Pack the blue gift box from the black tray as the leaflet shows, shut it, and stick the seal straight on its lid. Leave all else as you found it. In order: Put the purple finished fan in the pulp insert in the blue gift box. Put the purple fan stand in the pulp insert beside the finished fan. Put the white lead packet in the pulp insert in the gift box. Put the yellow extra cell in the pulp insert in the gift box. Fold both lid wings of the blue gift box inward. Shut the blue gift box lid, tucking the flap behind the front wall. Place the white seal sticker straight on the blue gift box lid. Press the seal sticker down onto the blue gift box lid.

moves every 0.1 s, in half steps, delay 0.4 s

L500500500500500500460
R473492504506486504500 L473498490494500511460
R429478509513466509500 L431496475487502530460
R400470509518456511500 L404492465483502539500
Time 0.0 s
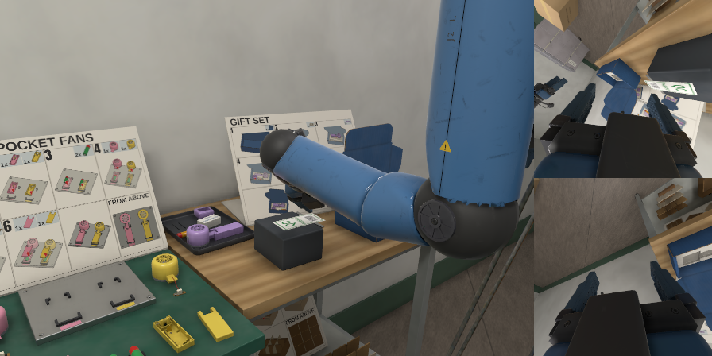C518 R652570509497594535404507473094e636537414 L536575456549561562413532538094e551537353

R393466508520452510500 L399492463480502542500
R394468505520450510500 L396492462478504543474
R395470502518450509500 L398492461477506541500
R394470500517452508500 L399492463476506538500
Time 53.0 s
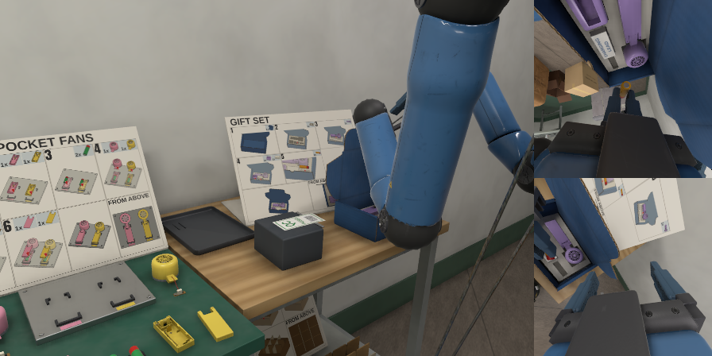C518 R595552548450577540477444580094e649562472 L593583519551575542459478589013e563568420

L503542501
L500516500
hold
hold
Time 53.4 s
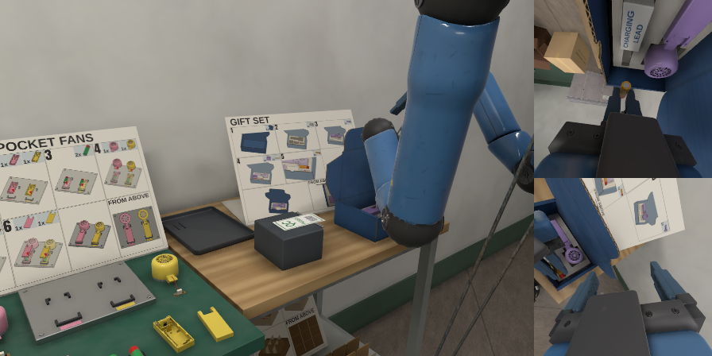C518 R595552548450577540477444580094e649562472 L599595522556572542440499580013e564569419

hold
hold
hold
L500514500
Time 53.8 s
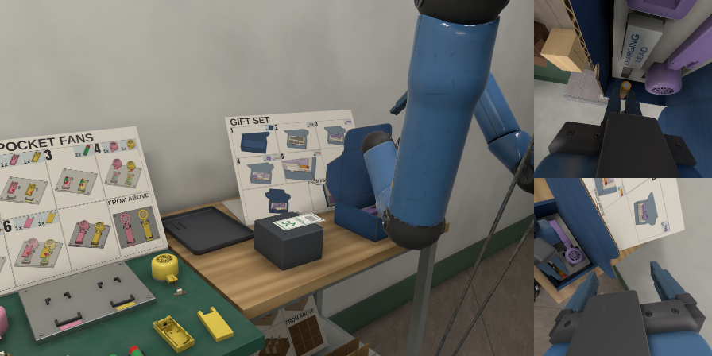C518 R595552548450577540477444580094e649562472 L599597522556571542440500580013e564569418

L500530500
L500530500
L500520500
L500512500
L500508500
L494504496
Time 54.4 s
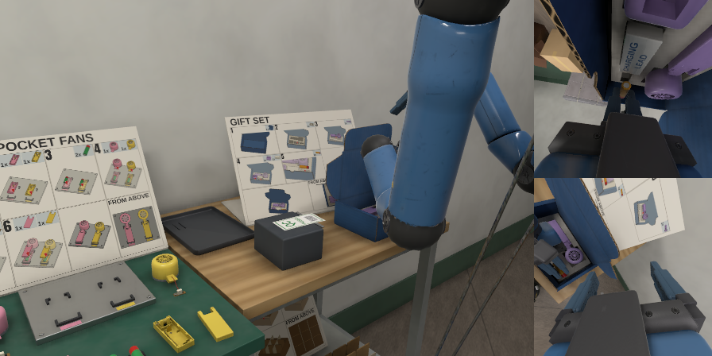C518 R595552548450577540477444580094e649562472 L599601522556571542440500580013e564569418

L490502493498500501500
L496502495494500507500
L499502498490500511500
L501502502493500510500
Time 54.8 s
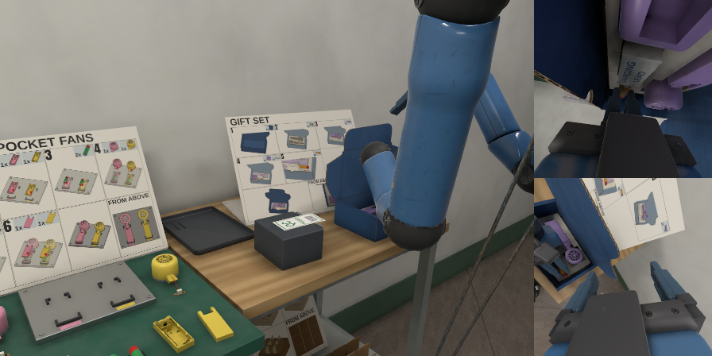C518 R595552548450577540477444580094e649562472 L599604522556571542440499580013e563569417

hold
L502500499
hold
hold
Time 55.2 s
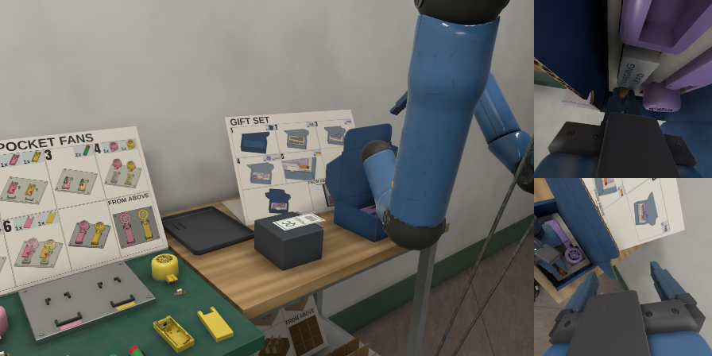C518 R595552548450577540477444580094e649562472 L598604522552576539440500580013e564568419

hold
L500500500500500500510
L500500500500500500507
hold
